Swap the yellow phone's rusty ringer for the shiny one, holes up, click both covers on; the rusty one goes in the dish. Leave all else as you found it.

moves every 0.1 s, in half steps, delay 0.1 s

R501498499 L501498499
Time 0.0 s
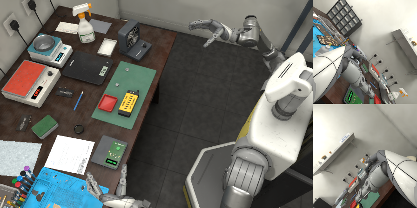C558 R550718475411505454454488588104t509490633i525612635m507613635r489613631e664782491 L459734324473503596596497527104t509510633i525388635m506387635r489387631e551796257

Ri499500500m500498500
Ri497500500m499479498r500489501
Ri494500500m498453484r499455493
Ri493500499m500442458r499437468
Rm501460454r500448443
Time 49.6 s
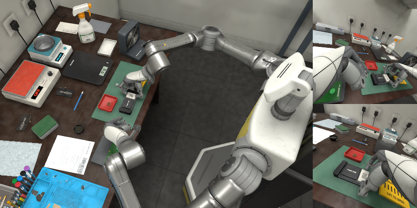C558 R473772429488595470406498533024t515522622i517576624m507549569r489546561e569741492 L466750385519557580597500476000t523452587i519448635m506453580r489456571e504773272

R478474506507500505500t499495502i499507500m500499505r500498505
R461486511512500508500t498492505i499509503m500498508r500498507
R464500511512500508500t498493506i499509505m500499508r500498507
R475506509510500508500t499497503m500500506r500499505
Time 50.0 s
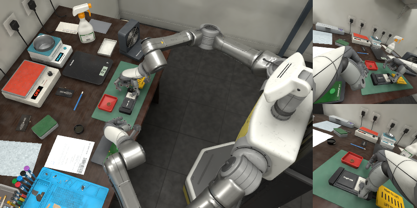C558 R467768431484596475406493533034t514515626i517585626m507547575r489544567e566737491 L466750385519557580597500476000t523452587i519448635m506453580r489456571e504773272

R490510504
R500512500r500500502
R503516500
R503520500
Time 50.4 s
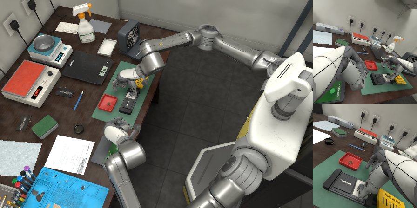C558 R464770431482596478406490532037t513515627i516588629m507547579r489543571e565737490 L466750385519557580597500476000t523452587i519448635m506453580r489456571e504773272

R501526501m500500501
R501528501
R501530501t499497502
R500530503t499497503
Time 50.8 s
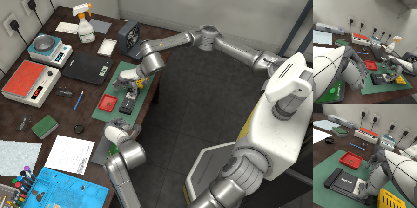C558 R465771431483596478406491532035t514516625i516588629m507547580r489543571e565737489 L466750384519557580597500476000t523452587i519448635m506453580r489456571e504773272

R499520501t499496504
R499508501t499496505e501512499
R499498501t499496504e503510500
R501492501
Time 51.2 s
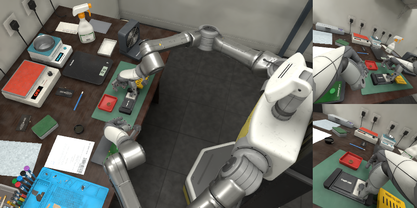C558 R464770431484596478406491532037t513515627i516588629m507547580r489543571e564737489 L466750385519557580597500476000t523452587i519448635m506453580r489456571e504774272

R503492500
Rt500498500
Rt500500499
Rt500501499
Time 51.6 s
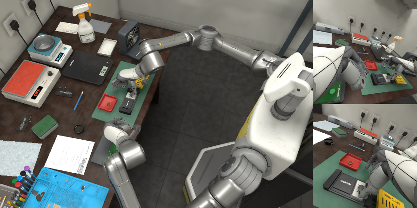C558 R464769432482596478406490532039t513512629i516588629m507547580r489543571e564737489 L466750385519557580597500476000t523452587i519448635m506453580r489456571e504773272

R503498503t500501499
R511492512497500500500t500501499
R523486525492500500500
R543488550483502499500
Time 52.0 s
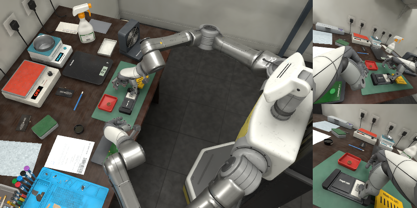C558 R465768433482596477406490533038t513513627i516588629m507547580r489543571e565737490 L466750384519557580597500476000t523452587i519448635m506453580r489456571e504773272

R560498573476502500500
R569504583473500500500
R568504581475500499500e594538547
R555502567479500500500e575530532
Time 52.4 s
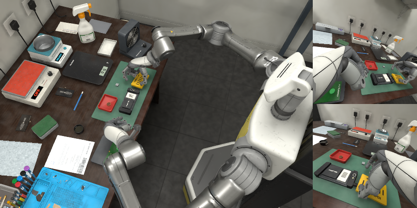C558 R478768448482591462406496535038t513514627i516588629m507547580r489543571e581741502 L466750385519557580597500476000t523452587i519448635m506453580r489456571e504773272

R539502546484500501500e554520521
R520500522492500500500
R507500507
hold
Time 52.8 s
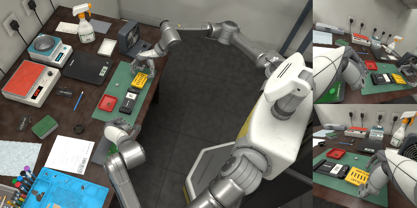C558 R484768456482586453406499535038t513514627i516588629m507547580r489543571e594745507 L466750385519557580597500476000t523452587i519448635m506453580r489456571e504773272

hold
R498508489
R494516481499502499500
R495522486
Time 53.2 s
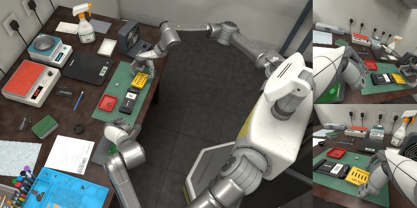C558 R484769454482586453406500535038t513514627i516588629m507547580r489543571e593746507 L466750385519557580597500476000t523452587i519448635m506453580r489456571e504773272

R500522494
R501514499
hold
hold
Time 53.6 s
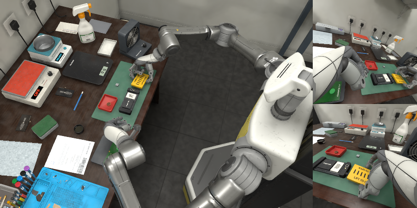C558 R483773453482586453407501536038t513514627i516588629m507547580r489543571e593748506 L466750385519557580597500476000t523452587i519448635m506453580r489456571e504773272

hold
R503500500t501503497i500496497
R503502500t501505495i500495495
Rt501504497i500497497
R501500499t500504502i501495501m500500499r500500499
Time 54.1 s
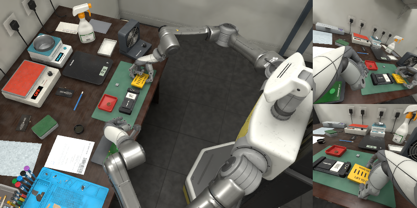C558 R483774453482586453407501536035t514516624i516587625m507547580r489543571e593748506 L466750385519557580597500476000t523452587i519448635m506453580r489456571e504773272

R501500499t500509502i502488501m500500496r500500497
R503500500t500515500i502484499
R503500500t501516499m500500497r500500497
Rt501516497i502484496m500500497r500500497
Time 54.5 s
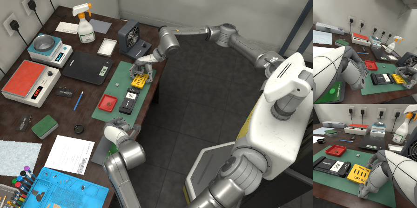C558 R483774453482586453407501536034t514516626i517585628m507547577r489543569e593748506 L466750385519557580597500476000t523452587i519448635m506453580r489456571e504773272

Rt501516497m500500497r500500497
Rt501515497m500500497r500501497
R501498499t500515497i501484496m500500497r500501497
Rt501516497m500500497r500501497
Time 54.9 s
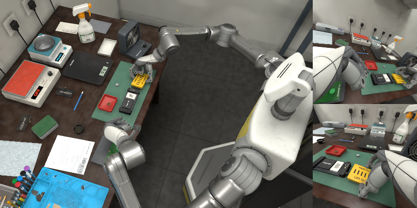C558 R483774453482586453407501536033t514517626i517585627m507548573r489544565e593748506 L466750385519557580597500476000t523452587i519448635m506453580r489456571e504773272

R503496500t501516497m500500497r500501497
R503494500t501516497m500500497
R503490500t501515497m500501497r500501498
R501488499t500515497r500501499
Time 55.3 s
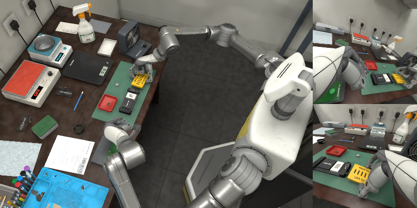C558 R483773453482586453407501536033t514517626i516585627m507548569r489545561e593748506 L466750385519557580597500476000t523452587i519448635m506453580r489456571e504773272

R500486500t500515497r500501499
R501484501t500516497
R503482500t500516497
R503484500t500515497
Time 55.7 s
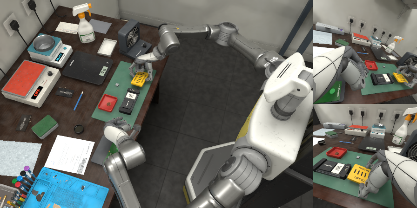C558 R483771453482586453407501536034t514517626i516585627m507549568r489546560e592747506 L466750385519557580597500476000t523452587i519448635m506453580r489456571e504773272

Rt500515497
Rt500515497
R503498500t500515497
Rt500515497
R500498497501500499500t500515498
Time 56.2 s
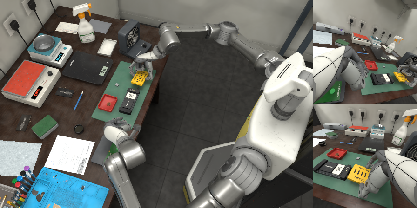C558 R483769453482586453407501536034t514517625i516585627m507549568r489546560e592745506 L466750385519557580597500476000t523452587i519448635m506453580r489456571e504773272

R495496486504500499500t500515498
R489492470506498497500t500516498
R480488448510496496500t500516498
R471486432516494497500t500516497
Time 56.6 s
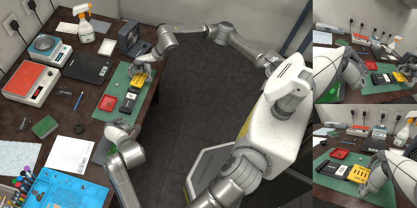C558 R481768449484588455406501535034t514516626i516585627m507549568r489546560e588744505 L466750385519557580597500476000t523452587i519448635m506453580r489456571e504773272

R467486425517494495500t500516497
R470488428517494495500t500516497
R481500452t500516497
R493512477504498499500t500516497e482512483
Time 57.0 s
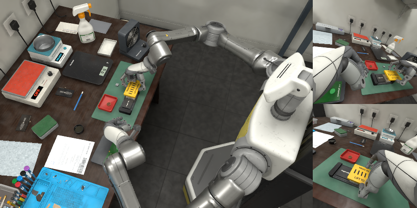C558 R474767433489593466405500531034t514516626i516585627m507549568r489546560e573738497 L466750384519557580597500476000t523452587i519448635m506453580r489456571e504773272

R500512494t500516497
Rt500516498
Rt500516498
Rt499516497
R501498499t499516497
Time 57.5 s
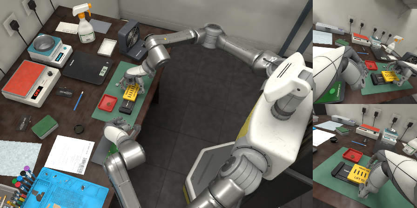C558 R474769432490594467405500530034t514516626i516585627m507549568r489546560e571739495 L466750385519557580597500476000t523452587i519448635m506453580r489456571e504773272

R498500486503500500500t499516497
R493502471507500499500t499516497
R491502460510502499500t499516497
R489504458510502499500t499516497
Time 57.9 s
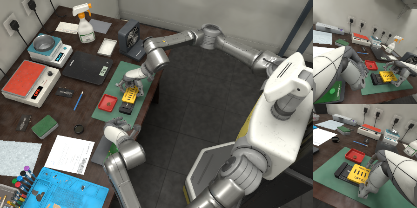C558 R472770428490595470405500530034t514516626i516585627m507549568r489546560e568738493 L466750385519557580597500476000t523452587i519448635m506453580r489456571e504773272

R493508468507500499500t499516497
R497512484t499516497
R500508494t499516497
R502502496t499516497
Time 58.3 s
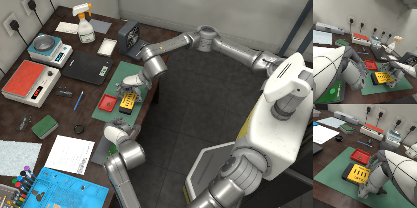C558 R471772422491596474405499531034t514516626i516585627m507549568r489546560e563737488 L466750385519557580597500476000t523452587i519448635m506453580r489456571e504773272

R503500497497500503500t499516497
R503502500493500504500t499516497
R503504503491500502500t499516497
R503502503491500502500t499516497
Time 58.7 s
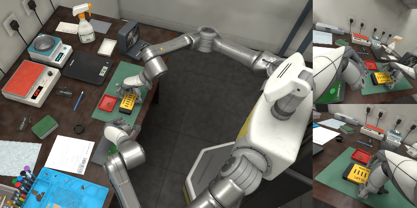C558 R471773422489595471405499531034t514516625i516585627m507549568r489546560e563738488 L466750385519557580597500476000t523452587i519448635m506453580r489456571e504773272

R503500503t499516497
Rt499516497
Rt499516497
Rt499516497
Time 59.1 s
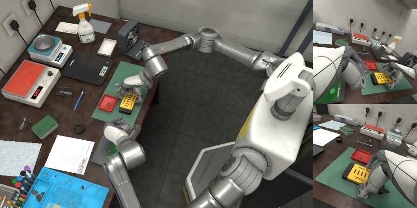C558 R471773422489594468405499531034t514516625i516585627m507549568r489546560e565740489 L466750385519557580597500476000t523452587i519448635m506453580r489456571e504773272

Rt499516497
Rt499516497
R503500500501500499500t499516497
R503504500t499516497
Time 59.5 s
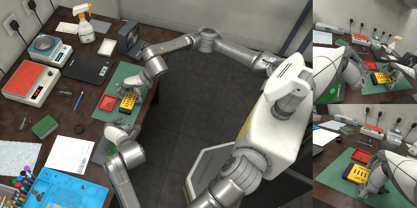C558 R471773422489594468405499531034t514516625i516585627m507549568r489546560e565740489 L466750385519557580597500476000t523452587i519448635m506453580r489456571e504773272

R503508500t499516498
R503512500t499516498
R503516500t499516498
R503522500t498515498
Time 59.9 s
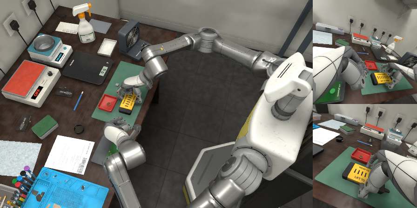C558 R471774422489594469405499531034t514516625i516585627m507549568r489546560e565740489 L466750384519557580597500476000t523452587i519448635m506453580r489456571e504773272

R501526501t498515498i502485497
R501526501t498515498
R503524500t501515498
R503524500t501516499
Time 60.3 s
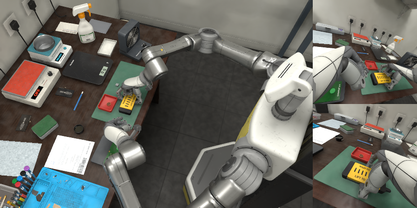C558 R471775422489594468405499531034t514516624i517584626m507549568r489546560e565741489 L466750384519557580597500476000t523452587i519448635m506453580r489456571e504773272

Rt500515499
R503508500t500515500
R503500500t500515500
R503492500t501515499
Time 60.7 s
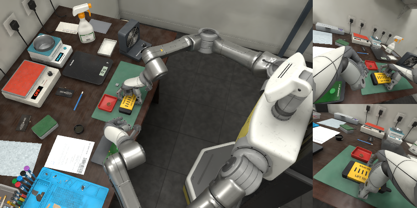C558 R471776422489594469405500531034t514516625i517584626m507549568r489546560e565741489 L466750385519557580597500476000t523452587i519448635m506453580r489456571e504773272

R503488500501500501500t501516498
R503490500t501516498
Rt501515497
Rt500512498i501489497
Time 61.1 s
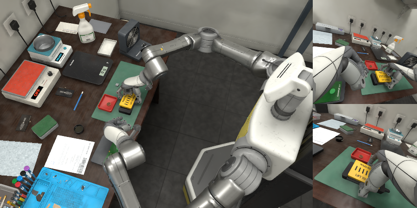C558 R471774422489595469405499531030t514519625i517582626m507549568r489546560e564740489 L466750385519557580597500476000t523452587i519448635m506453580r489456571e504773272

Rt500512497i501488496m500500501
Rt500510498i501490497
Rt500503500i500497500m499500500
Rt500500501i500500501m500500499
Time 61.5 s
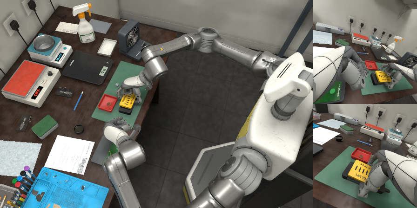C558 R471774422489595469405499531031t514519625i517582626m507548568r489546560e564740489 L466750385519557580597500476000t523452587i519448635m506453580r489456571e504773272

Rt500499501i500501501
Rt500500501i500502502
Rt500500502i500502502
Rt499498504i500504505
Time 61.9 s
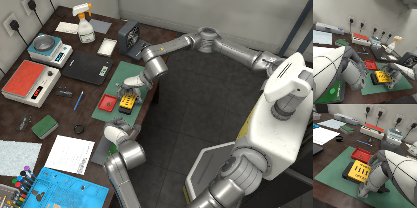C558 R471774422489594469405499531033t514517626i517583627m507548567r489546560e565740489 L466750385519557580597500476000t523452587i519448635m506453580r489456571e504773272

Ri500505505
Ri500506504
Rt500499501i500506503
Ri500507502
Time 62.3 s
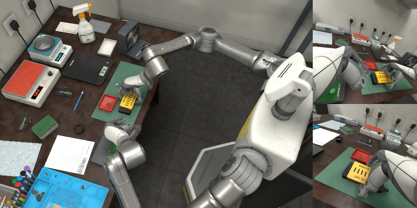C558 R471773422488594469405498531035t513515630i517584632m507548567r489546560e565739489 L466750385519557580597500476000t523452587i519448635m506453580r489456571e504773272

hold
Ri499508501
Ri499505500
Rt500499500i500499499m500499503r500499502
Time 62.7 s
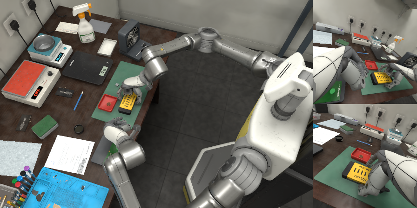C558 R471774422489595469405499531039t513514630i517591633m507548567r489546560e565740489 L465750385519557580597500476000t523452587i519448635m506453580r489456571e504773272

Ri500497499
Ri500497499r500499502
Rt500499500i500500499m500500505r500499505
R505496509t500499500m500500506r500499505 L503500506
